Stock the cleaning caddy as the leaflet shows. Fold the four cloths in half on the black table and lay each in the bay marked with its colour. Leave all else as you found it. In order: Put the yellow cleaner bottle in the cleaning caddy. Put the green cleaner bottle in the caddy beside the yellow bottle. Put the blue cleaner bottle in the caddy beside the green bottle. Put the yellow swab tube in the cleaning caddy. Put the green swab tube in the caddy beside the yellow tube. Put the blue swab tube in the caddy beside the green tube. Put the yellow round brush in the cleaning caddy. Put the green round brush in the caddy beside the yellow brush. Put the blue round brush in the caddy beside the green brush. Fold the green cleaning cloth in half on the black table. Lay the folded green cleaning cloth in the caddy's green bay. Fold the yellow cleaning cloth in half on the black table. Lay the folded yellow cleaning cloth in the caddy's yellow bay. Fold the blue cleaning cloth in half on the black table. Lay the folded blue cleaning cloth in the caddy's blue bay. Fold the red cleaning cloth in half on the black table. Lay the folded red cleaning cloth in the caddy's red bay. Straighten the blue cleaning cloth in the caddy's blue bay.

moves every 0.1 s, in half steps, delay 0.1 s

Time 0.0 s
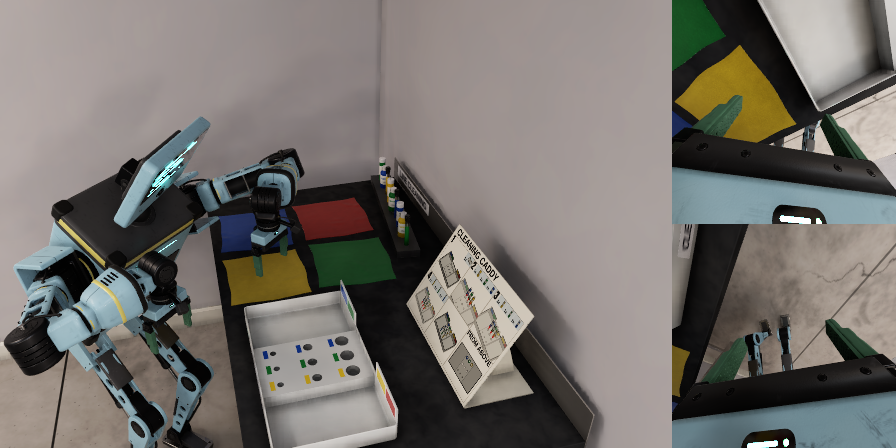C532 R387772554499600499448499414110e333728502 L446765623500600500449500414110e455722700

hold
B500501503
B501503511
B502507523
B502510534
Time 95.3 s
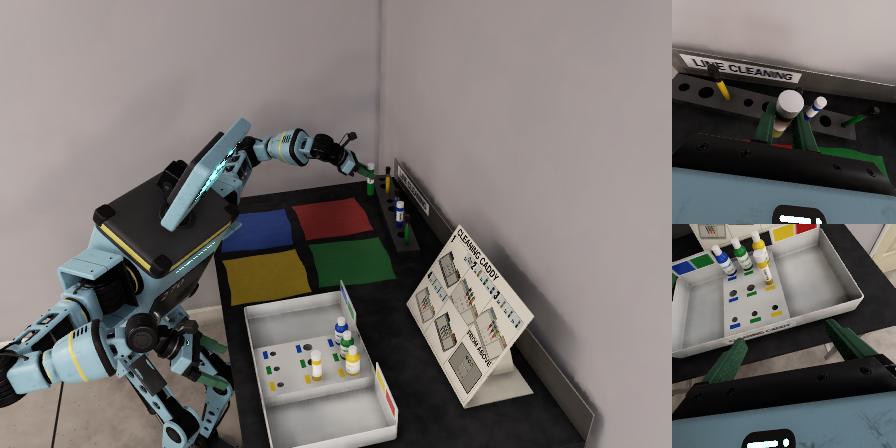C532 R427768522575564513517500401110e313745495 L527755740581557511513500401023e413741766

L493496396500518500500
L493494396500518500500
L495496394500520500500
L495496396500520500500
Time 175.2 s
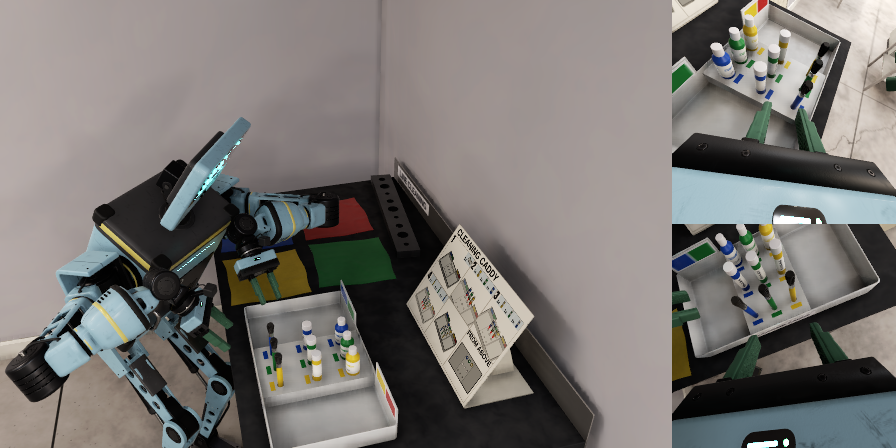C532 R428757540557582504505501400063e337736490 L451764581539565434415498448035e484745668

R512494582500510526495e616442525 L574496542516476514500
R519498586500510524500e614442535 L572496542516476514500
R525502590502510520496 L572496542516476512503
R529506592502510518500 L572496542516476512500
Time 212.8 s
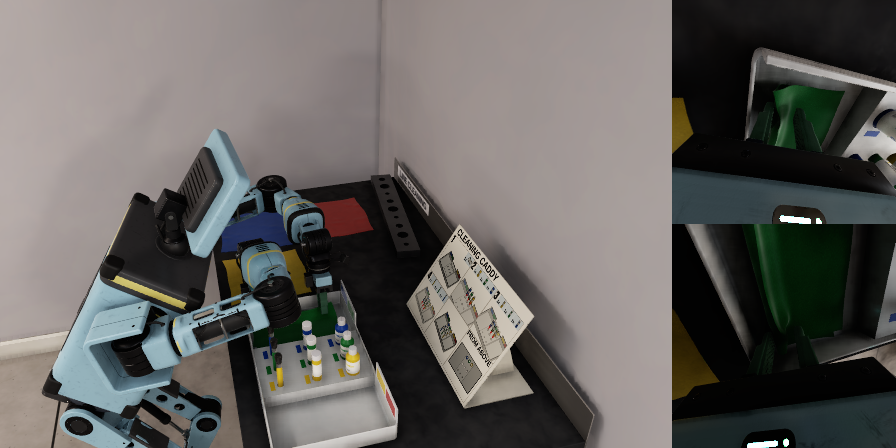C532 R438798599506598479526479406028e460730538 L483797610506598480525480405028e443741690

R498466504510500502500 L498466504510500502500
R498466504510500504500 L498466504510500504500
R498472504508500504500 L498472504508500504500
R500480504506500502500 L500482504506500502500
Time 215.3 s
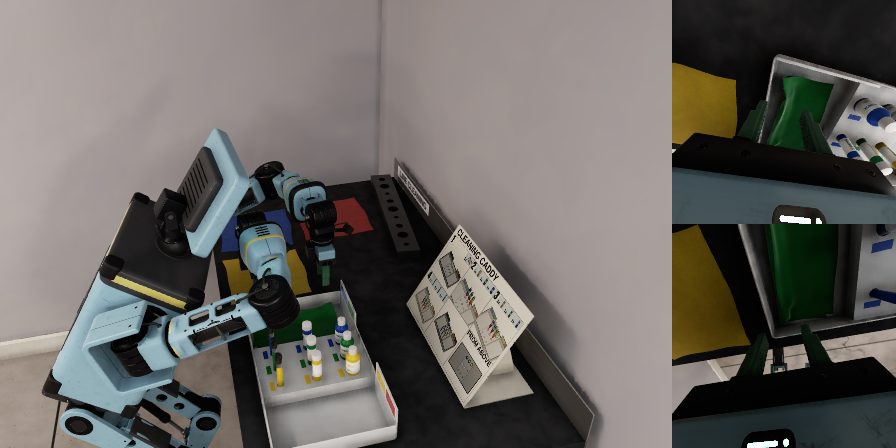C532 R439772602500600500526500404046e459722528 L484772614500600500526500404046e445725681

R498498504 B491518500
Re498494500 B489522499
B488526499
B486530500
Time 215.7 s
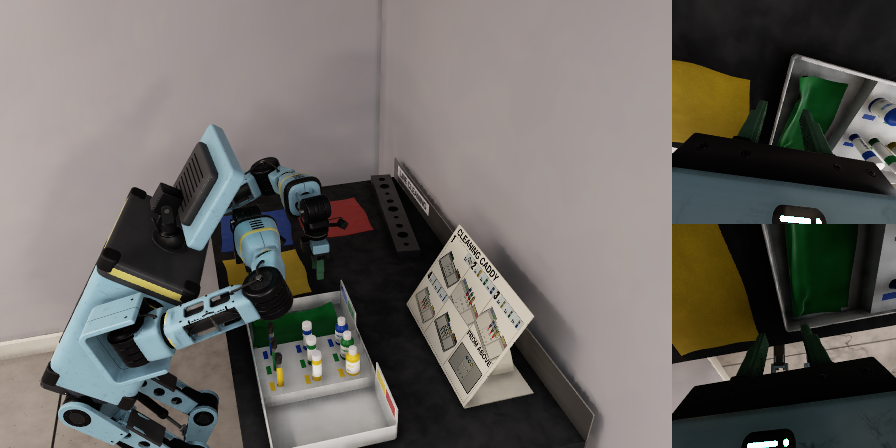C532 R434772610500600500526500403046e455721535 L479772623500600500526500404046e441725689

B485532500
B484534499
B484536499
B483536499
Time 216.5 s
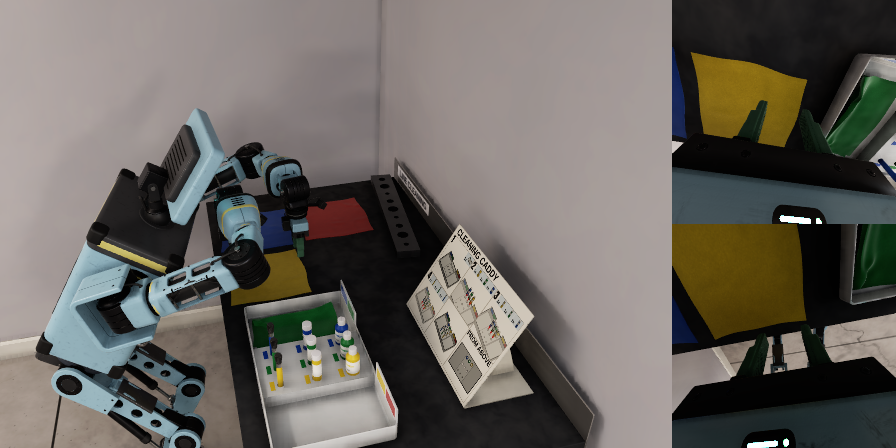C532 R418772640500600500526500403046e439721564 L463772652500600500526500403046e426725717

B487527500
B489523500
B492519499
B494514499
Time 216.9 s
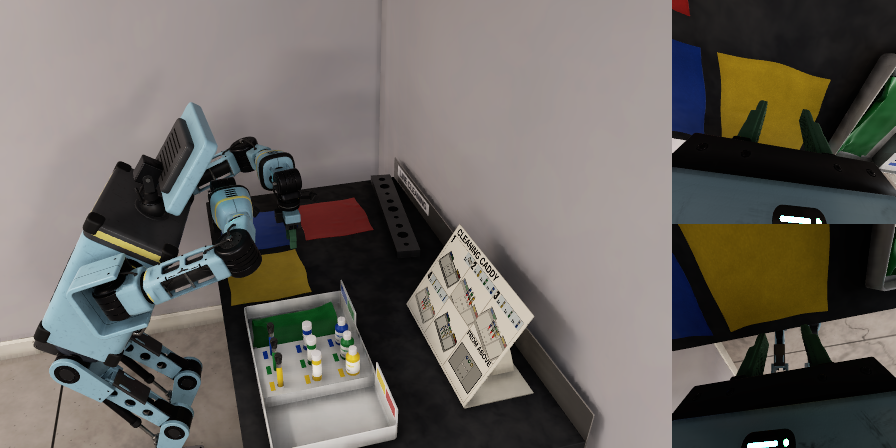C532 R412772651500600500526499403046e433721576 L457772663500600500526500403046e420725729

B496509500
hold
hold
L502500498
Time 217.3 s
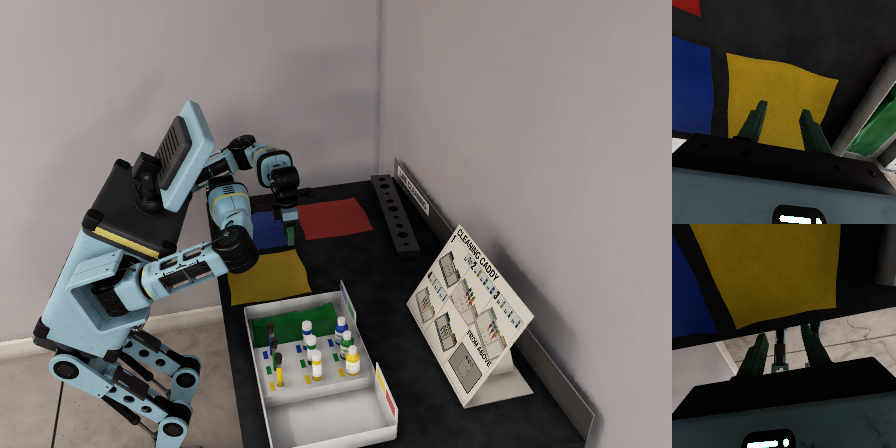C532 R411772654500600500526499403046e431721580 L456772666500600500526500403046e418725733

hold
hold
hold
hold
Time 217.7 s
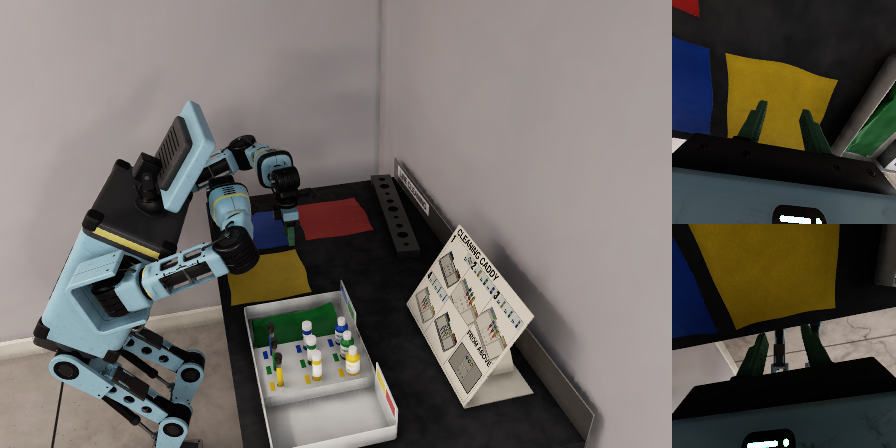C532 R411772654500600500526500403046e431721580 L456772666500600500526500403046e418725733

R502510500 L500510500
R502522502 L502522500
R502538502 L502538502
R502552502 L502552502
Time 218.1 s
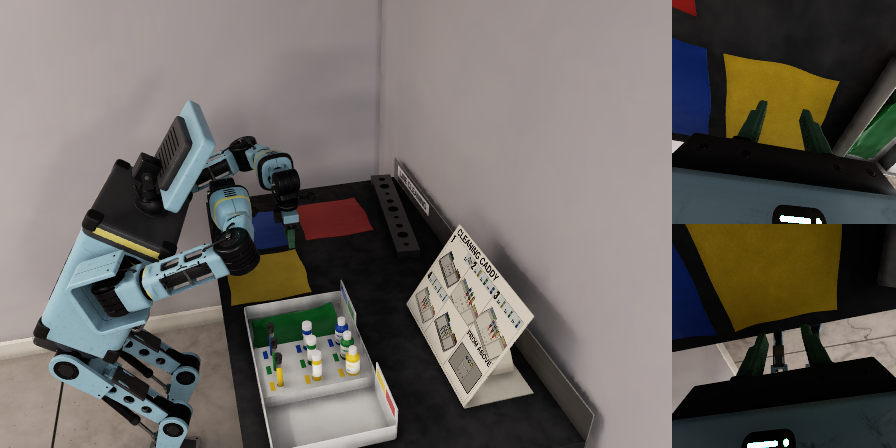C532 R411775654500600500526500403046e431722580 L457775666500600500526500403046e418726733

R504558502 L504560502
R504560502 L504558500
R504560502 L502558502
R504558502 L502560502
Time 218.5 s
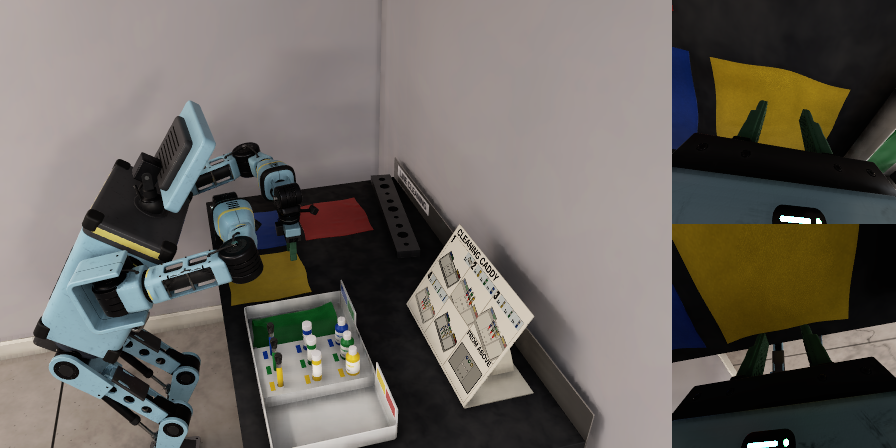C532 R412788654500600500526500403046e433729581 L457788666500600500526500403046e419732734

R504552502 L504554500e504520498
R502544502 L502544500
R502532502e502510500 L500532500
R500522500 L500522502
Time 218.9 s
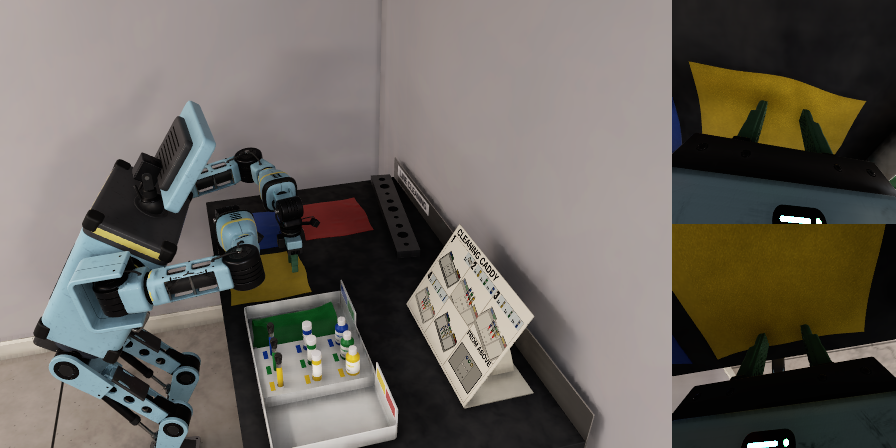C532 R413799655500600500526500403046e434735581 L457799666500600500526500403046e420737734

R500516500 L502514500
R500514500 L500512500
R502512500 L500514500
R500512500 L500512500
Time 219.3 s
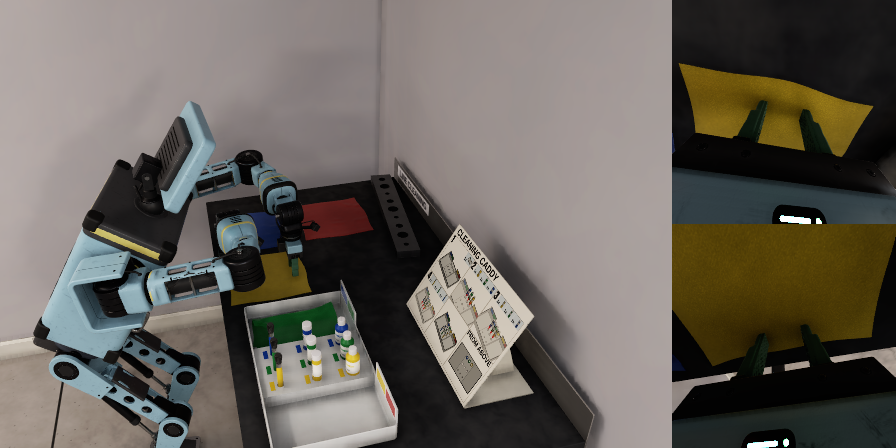C532 R413802655500600500526500403046e434737582 L458802667500600500526500403046e420740734

R500510500 L500508500
L500508500
R500508500
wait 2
R500508500502502500493 L500508500500500500493
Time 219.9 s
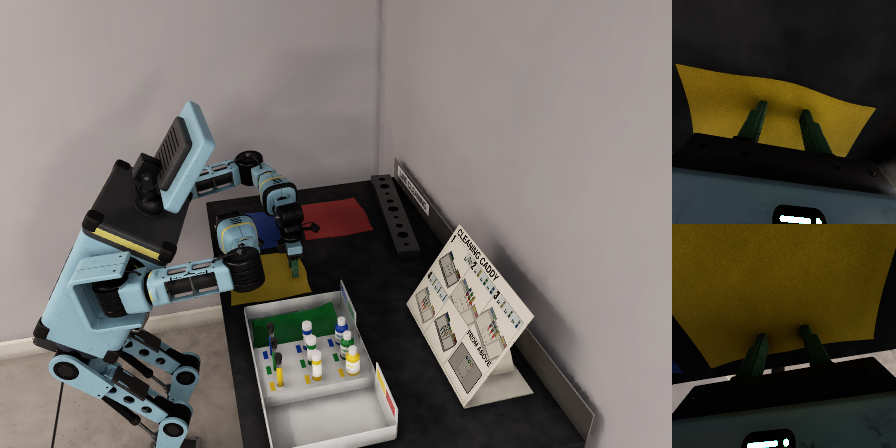C532 R413803655500600500526499403046e434738582 L458803667500600500526500403046e420740734

hold
hold
hold
R500508502500500502495 L500508500500500502496
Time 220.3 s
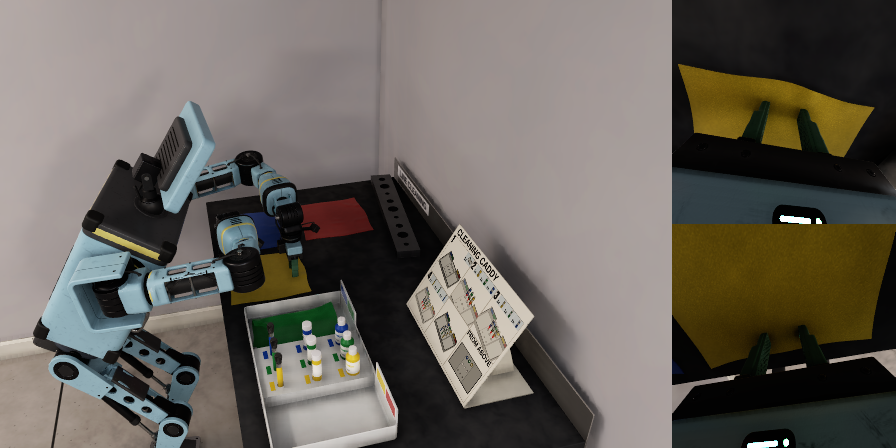C532 R413803654501600500525500403040e434737582 L458803667500600500526500403040e420740734

hold
hold
hold
R500508502502500500495 L500508500500500500494
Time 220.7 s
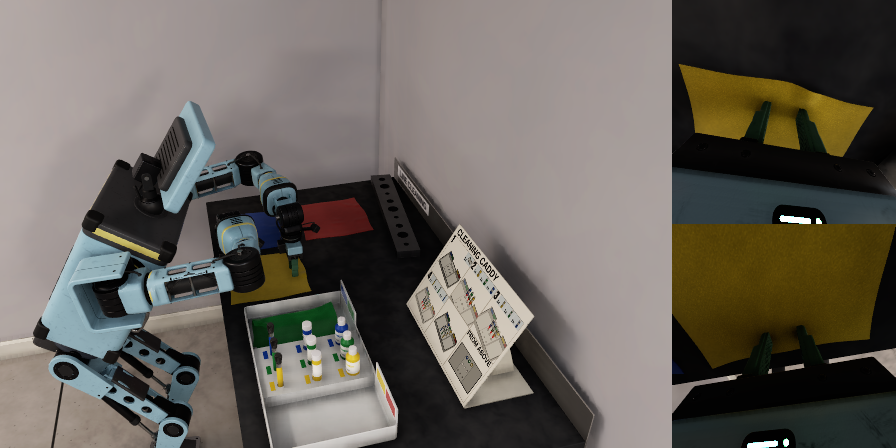C532 R413803655500600499525499403036e434738582 L458803666500600500526500403036e420740734

hold
hold
hold
R500508502500500500495 L500508502500502500496
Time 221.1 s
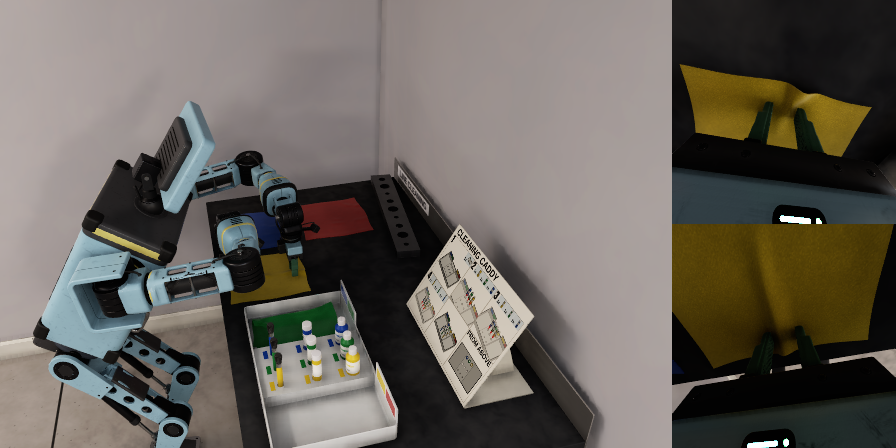C532 R413803655500600500525500403031e434738582 L458803666500600500526500403031e420740734

hold
hold
hold
R500508500502500500495 L500508502500500502494
hold
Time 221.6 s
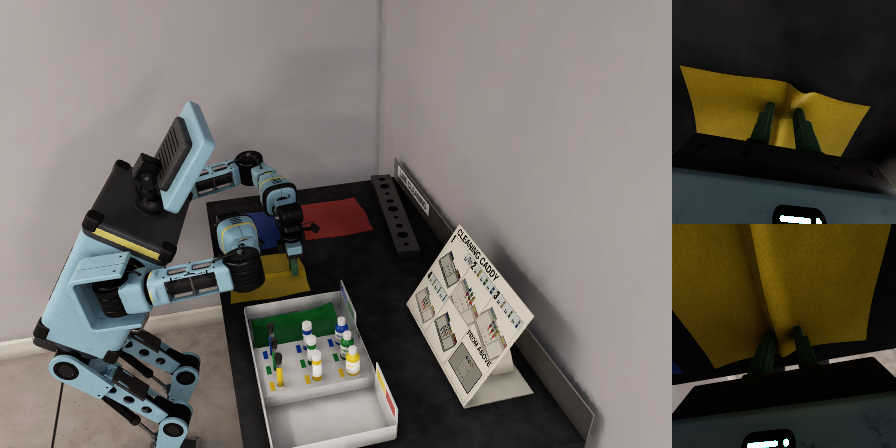C532 R413803655500600499525499403027e434738582 L458803666501600500525500403027e420740734

L500508500500500500500
hold
R500508502500500502495 L500508500500500500496
hold
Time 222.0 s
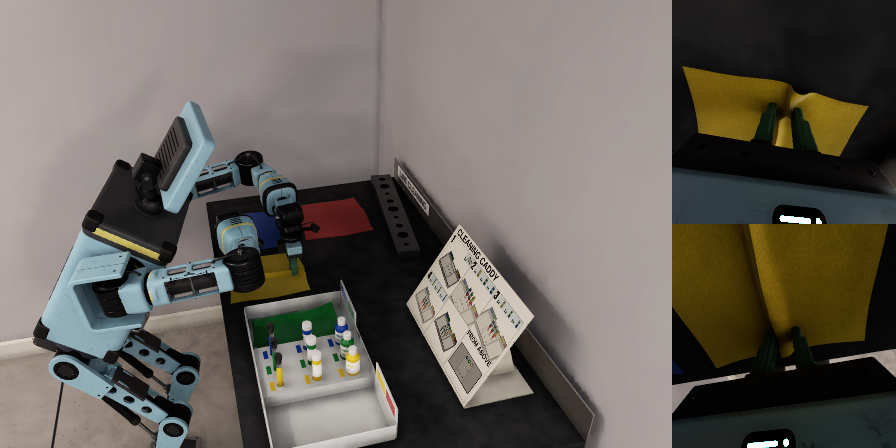C532 R413803655500600500525500403022e434738582 L458803666500600500525500403022e420740734

hold
hold
R500508502502500500494 L500508500500500500494
hold
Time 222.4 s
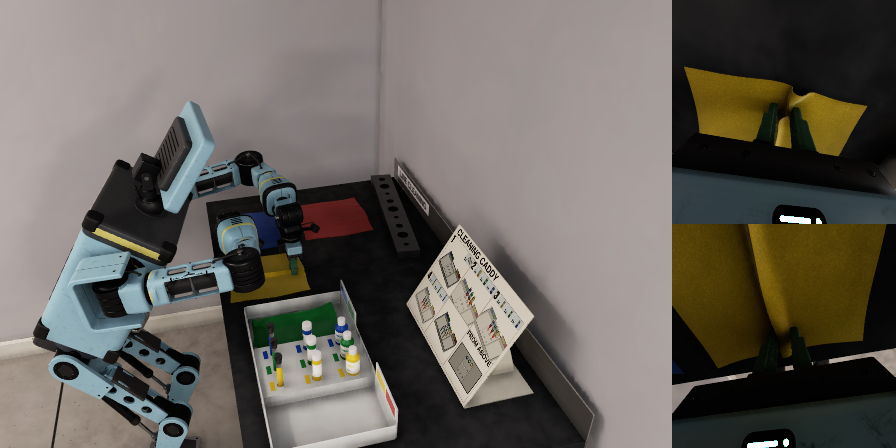C532 R413803655500600500525500403013e434738582 L458803666500600500525500403014e420740734

hold
hold
R500508500500500500495 L500508502500500502495
hold
R500508502500500500497 L500508502500500500497
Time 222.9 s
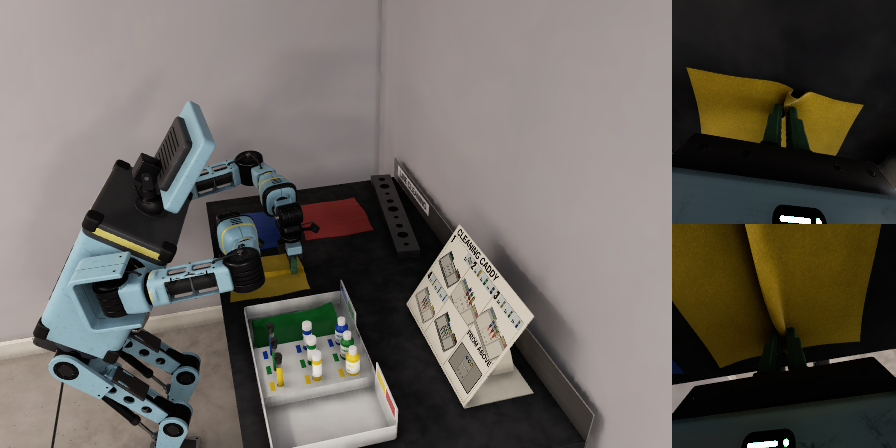C532 R413803655500600500525500403010e434738582 L458803666500600500525500403008e420740734

hold
R500508502500498500497 L502508502500500500497
hold
hold
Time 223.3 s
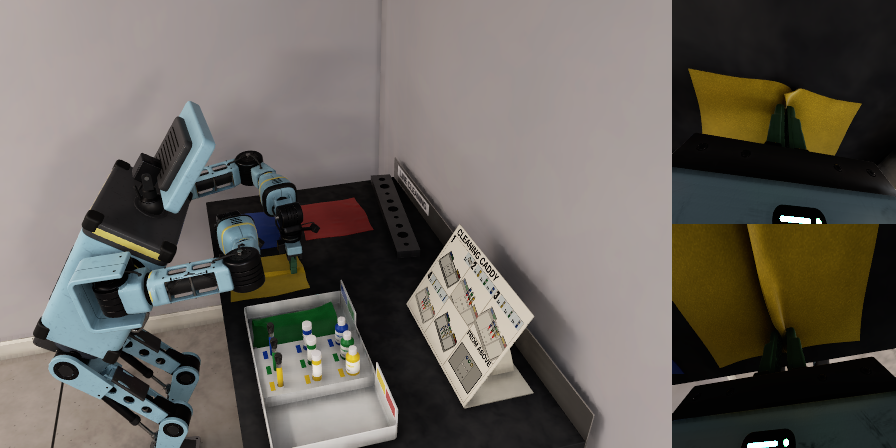C532 R413803655500600499525499403009e434738582 L458803666500600500525500403002e420740734

L502508502500498500504
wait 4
R500504500 L500504502
R500498500 L500498502
R500490502502502500500 L500488502
R498480502502502500497 L500478500
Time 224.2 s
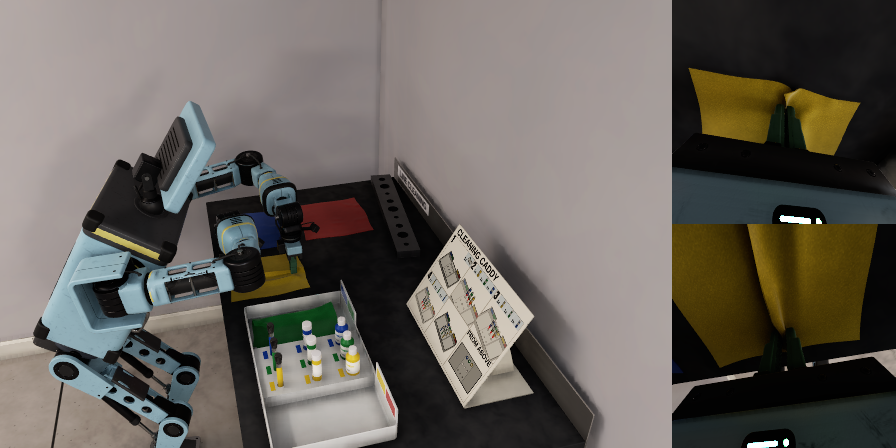C532 R413803655500600499526499403008e434737582 L457803667500600500526500403002e420740735

R498474500 L500474500
R500470500 L500472500502502502500
R502468502502500502500 L500468500
R500466504504500502497 L500466502502500502500
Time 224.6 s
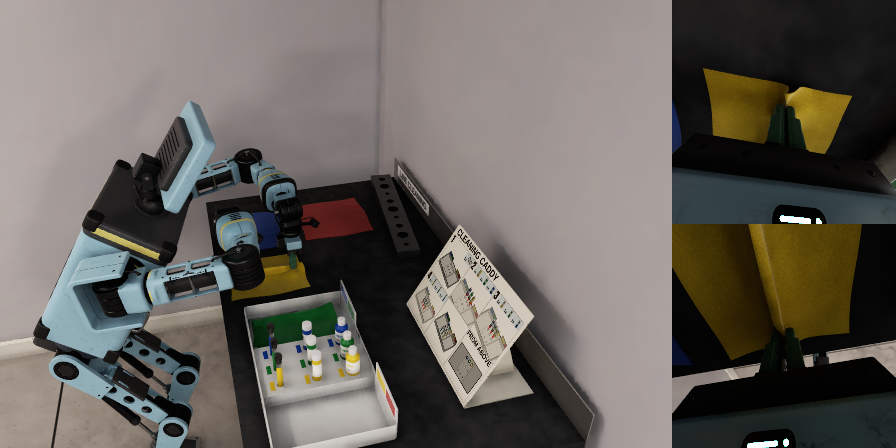C532 R413798655500600500525500403007e434735581 L457797667500600500525500403002e420738734

R498464504506500502500 L498464506506500502500
R496460506508500502500 L496460508508500502500
R498458510508500502500 L496456510510500502500e498466490
R498456512510500504500 L498456512512500502500
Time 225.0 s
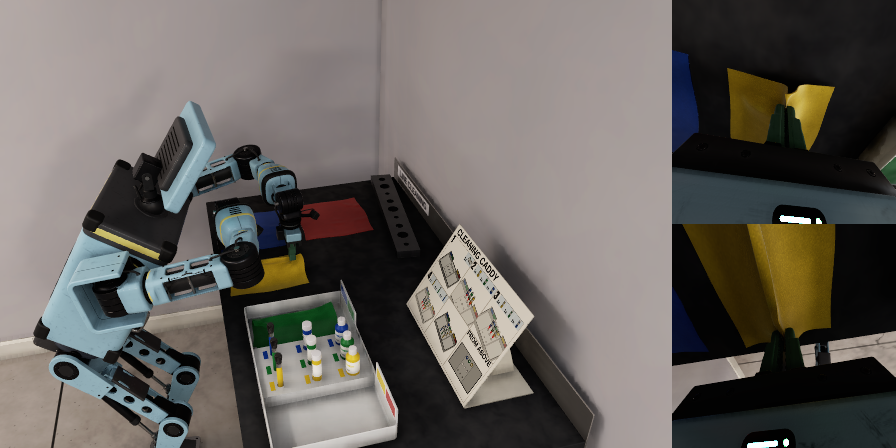C532 R413789656499600505525505403006e434732579 L457789668499600504525504403002e420734733

R496458516512500504500 L496458516512500504500
R494462522514500504500 L494462522512500504500
R492462528514500504500 L494464528514500504500
R492464532514500504500 L492466532516500504500
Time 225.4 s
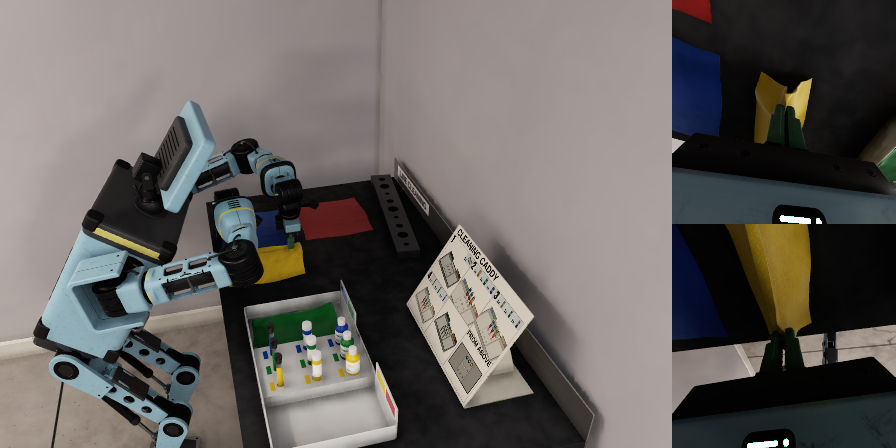C532 R412780660496599514525514404006e433730578 L456780671496599513525513404002e419727732

R492468532514500504500 L492468530516500504500e490464496
R492472528514500504500e498492502 L494470528514500504500e488456494
R494478520512500502500 L494476520510500502500e490468496
R498486512 L496486514506500502500
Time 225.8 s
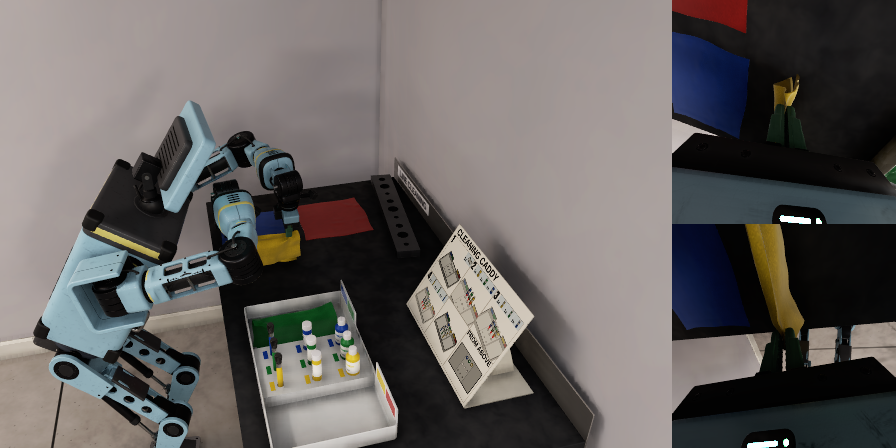C532 R410773666493597524524525406006e433728579 L455773678493597524524525406002e417720731

R500494506504500500500 L498494508504500502500
hold
hold
hold
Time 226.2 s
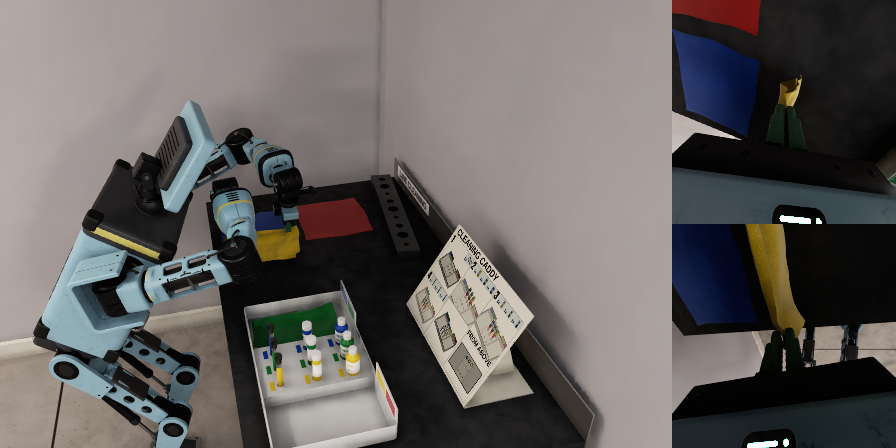C532 R410771668493596528524528407006e433728579 L454771680492596527524528407002e416718731

hold
hold
hold
hold
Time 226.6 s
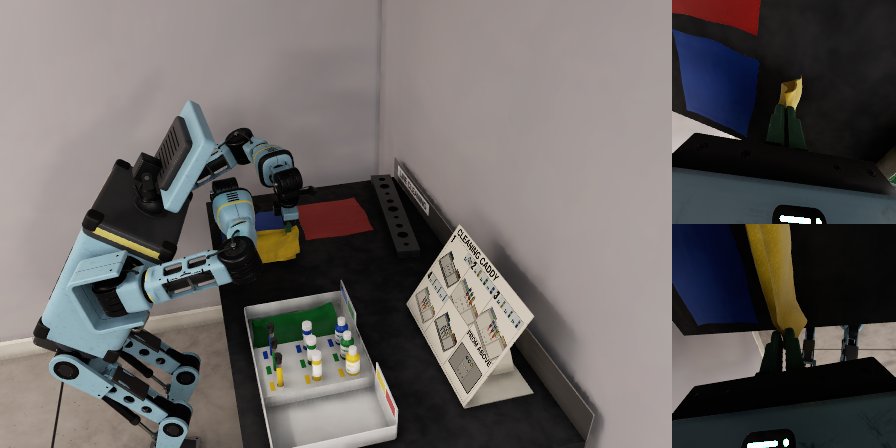C532 R410771668493596528524529407006e433728579 L454771680492596527524528407002e416718731

hold
hold
hold
hold
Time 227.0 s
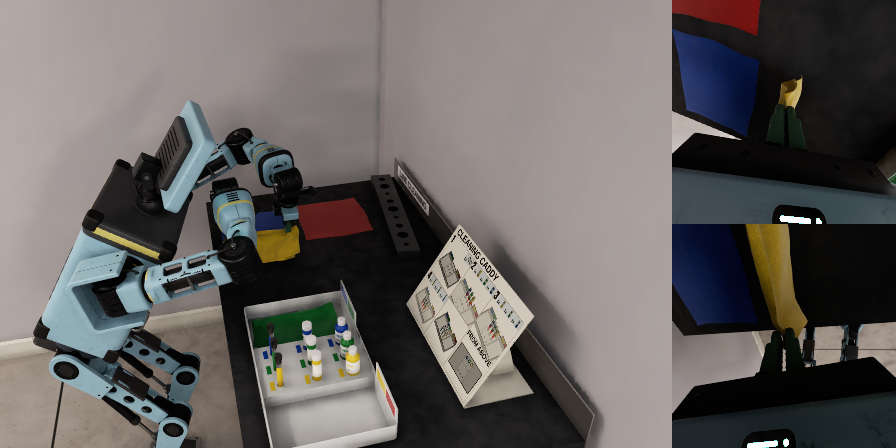C532 R410771668493596528524528407006e433728579 L454771680492596527524528407002e417718731

hold
hold
hold
hold
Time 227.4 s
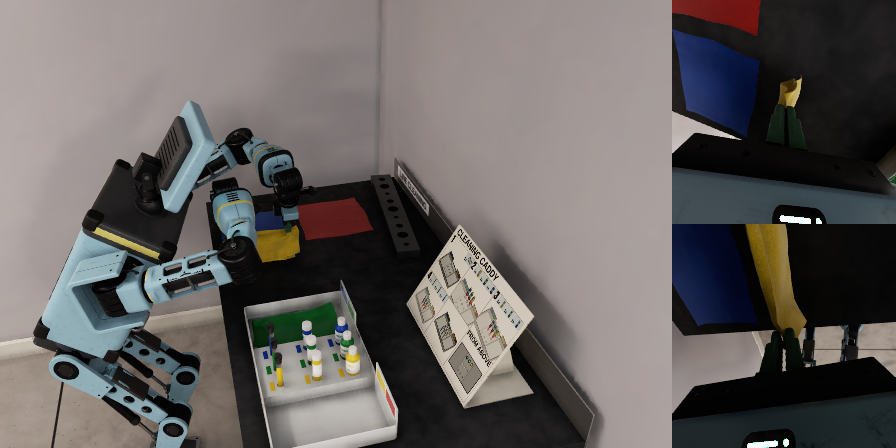C532 R410771668493596528524528407006e433728579 L454771680492596527524528407002e416718731

hold
hold
hold
hold
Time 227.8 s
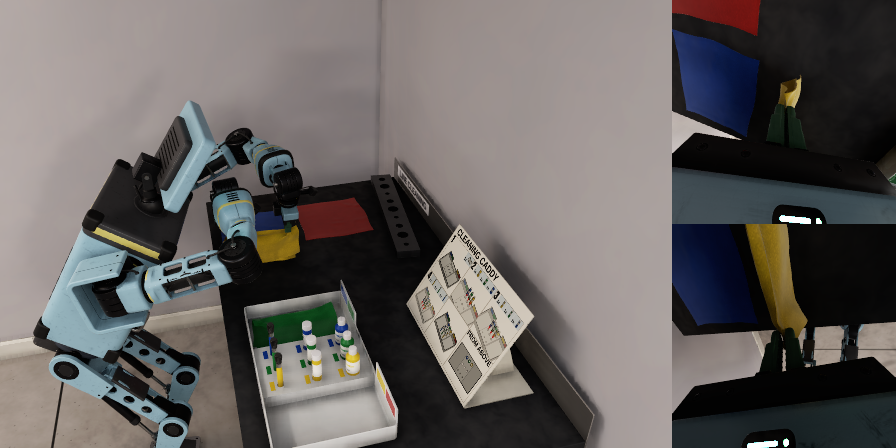C532 R410771668493596528524528407006e433728579 L454771680492596527524528407002e416718731

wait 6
R500506498 L502506498
R500512494498500500500 L502512494500500498500
R502518488 L504518486
R504522482 L504522480
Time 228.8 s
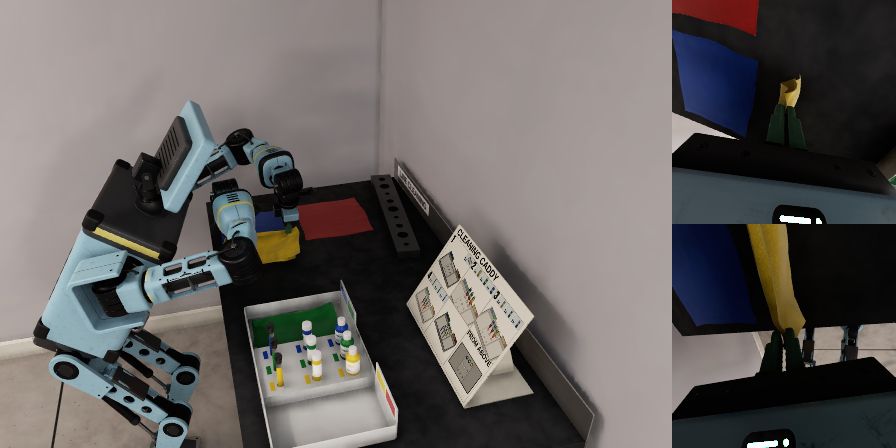C532 R410772667493596527524528407006e433729579 L454772679493596527524528407002e417719731

R506520472 L506520472
R508516464 L510516464
R510514462 L510514460
R510516460 L510516460
